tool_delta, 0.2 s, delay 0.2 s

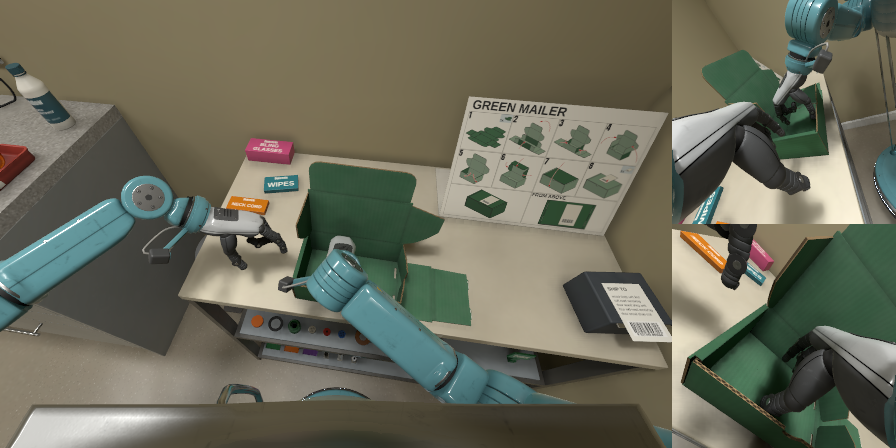R 7 569 281, 1 100 3, 18 -3 98, 42, tips 16 8 125, 16 85 125, 6 44 73. L -148 502 279, 25 96 -16, -93 19 -32, 49, tips 15 -3 125, 15 -90 126, 7 -44 74. Base. Head 0 54. Camera 624, 0 81 58, 100 0 0

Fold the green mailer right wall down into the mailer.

R463477448497500490492t500506485i500492482m500500502 L544492515497489467493t500496500i501503500m500500500 B500500500
